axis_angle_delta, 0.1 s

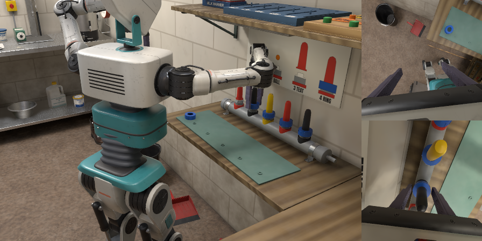R 577 -307 106, 0 0 -100, -94 35 0, 64. L 328 196 323, 0 0 -100, 0 -100 0, 128. Base. Camera -879 -827 718, 76 49 -42, 54 -84 -1

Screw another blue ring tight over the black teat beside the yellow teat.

right position: 0.0 0.0 0.2; rotation: 0.00 0.00 1.00 29.8
left position: 0.0 0.0 0.2; rotation: 0.82 -0.55 -0.18 0.1
